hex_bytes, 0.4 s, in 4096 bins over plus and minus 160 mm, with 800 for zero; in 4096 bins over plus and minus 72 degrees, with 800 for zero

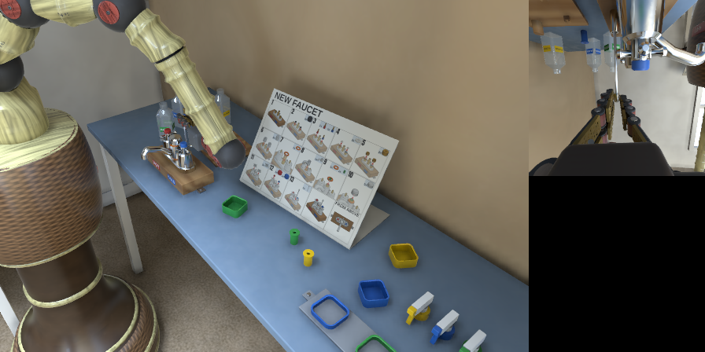R -239 620 1155, -54 8 84, -84 1 -55, 11. Base. Camera 809, 0 59 81, 100 0 0

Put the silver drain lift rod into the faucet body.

821803804800800800FFF800800800
